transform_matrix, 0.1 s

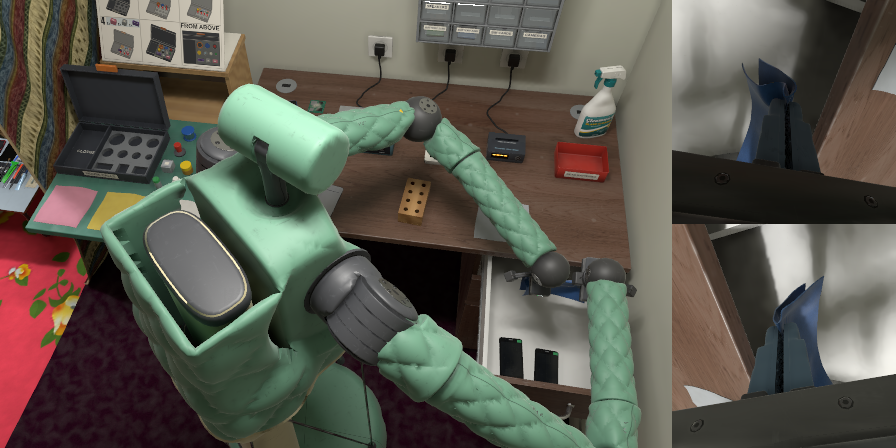R 751 -336 189, 33 29 -90, -67 -60 -44, 3. L 666 -241 188, 32 29 -90, 67 60 44, 2. Base. Camera -247 -638 1673, 33 49 -81, 79 -62 -5
right matrix: 0.668 -0.670 0.325 0.751 -0.745 -0.601 0.290 -0.336 0.002 -0.436 -0.900 0.189; gripper: 0.003
left matrix: -0.670 0.669 0.323 0.666 0.742 0.603 0.292 -0.241 0.001 0.435 -0.900 0.188; gripper: 0.002
base: 0.000 0.000 0.000

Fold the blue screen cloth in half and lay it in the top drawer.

right matrix: 0.667 -0.641 0.379 0.752 -0.745 -0.577 0.336 -0.335 0.003 -0.507 -0.862 0.168; gripper: 0.006
left matrix: -0.670 0.644 0.369 0.667 0.742 0.578 0.339 -0.239 0.005 0.501 -0.866 0.167; gripper: 0.000
